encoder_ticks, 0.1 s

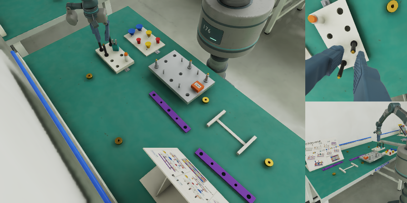R joints 24 56 71 1 53 104, 658 -273 954, 0 1 -100, 79 -61 0, 25. Torso joints 281. Base. Camera 942 549 1652, -31 -45 -84, -79 61 -3
2317,2685,2859,2055,2647,3228,25,281,0,0,2048

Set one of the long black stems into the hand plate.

2318,2691,2849,2048,2648,3239,25,281,0,0,2048
